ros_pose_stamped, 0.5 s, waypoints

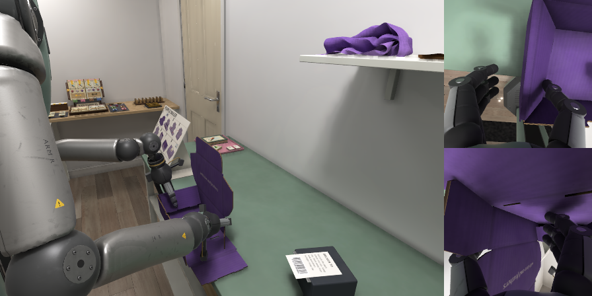R 484 -94 43, 55 63 -55, -80 57 -15, 89, tips 0 -55 145, 23 53 146, 0 52 147, -23 53 147. L 426 124 47, 24 -2 -97, -5 -100 0, 77, tips 0 52 145, 23 -42 147, 0 -42 147, -23 -43 147. Base. Camera 133 -746 591, 48 80 -36, 85 -52 -1
right_pose: {position: {x: 0.4842, y: -0.0941, z: 0.0433}, orientation: {x: -0.434, y: 0.765, z: 0.156, w: 0.450}}
right_gripper: {position: 0.0893}
right_thumb: {thumb_x: 0.0000, thumb_y: -0.0546, thumb_z: 0.1448}
right_index: {index_x: 0.0230, index_y: 0.0532, index_z: 0.1462}
right_middle: {middle_x: 0.0000, middle_y: 0.0525, middle_z: 0.1468}
right_ring: {ring_x: -0.0230, ring_y: 0.0529, ring_z: 0.1468}
left_pose: {position: {x: 0.4255, y: 0.1235, z: 0.0466}, orientation: {x: 0.993, y: -0.026, z: 0.119, w: 0.006}}
left_gripper: {position: 0.0766}
left_thumb: {thumb_x: 0.0000, thumb_y: 0.0521, thumb_z: 0.1447}
left_index: {index_x: 0.0230, index_y: -0.0418, index_z: 0.1467}
left_middle: {middle_x: 0.0000, middle_y: -0.0422, middle_z: 0.1469}
left_ring: {ring_x: -0.0230, ring_y: -0.0425, ring_z: 0.1469}
base: {forward: 0.0000, left: 0.0000, turn_left: 0.000}

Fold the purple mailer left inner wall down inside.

right_pose: {position: {x: 0.4845, y: -0.0944, z: 0.0313}, orientation: {x: -0.439, y: 0.762, z: 0.135, w: 0.456}}
right_gripper: {position: 0.0869}
right_thumb: {thumb_x: 0.0000, thumb_y: -0.0523, thumb_z: 0.1451}
right_index: {index_x: 0.0230, index_y: 0.0477, index_z: 0.1485}
right_middle: {middle_x: 0.0000, middle_y: 0.0523, middle_z: 0.1467}
right_ring: {ring_x: -0.0230, ring_y: 0.0531, ring_z: 0.1468}
left_pose: {position: {x: 0.4276, y: 0.1222, z: 0.0403}, orientation: {x: 0.993, y: -0.029, z: 0.116, w: 0.001}}
left_gripper: {position: 0.0538}
left_thumb: {thumb_x: 0.0000, thumb_y: 0.0503, thumb_z: 0.1450}
left_index: {index_x: 0.0230, index_y: -0.0196, index_z: 0.1468}
left_middle: {middle_x: 0.0000, middle_y: -0.0203, middle_z: 0.1470}
left_ring: {ring_x: -0.0230, ring_y: -0.0203, ring_z: 0.1470}
base: {forward: 0.0000, left: -0.0001, turn_left: 0.000}
